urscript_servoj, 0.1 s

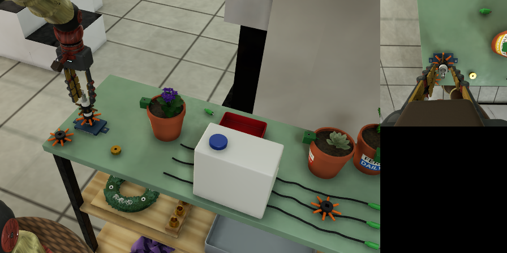R joints -27 20 31 81 0 48 17, 574 285 137, -1 0 -100, 17 -98 0, 43. Torso joints 268. Base. Camera -65 -453 914, 62 34 -70, 49 -87 1
servoj([-0.4794, 0.3497, 0.5475, 1.4153, 0.0039, 0.8357, 0.3032])
rq_move(172)
set_torso([0.268])
set_base([0.000, 0.000, 0.0000])

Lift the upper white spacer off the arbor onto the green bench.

servoj([-0.4802, 0.3526, 0.5551, 1.4186, 0.0032, 0.8184, 0.3048])
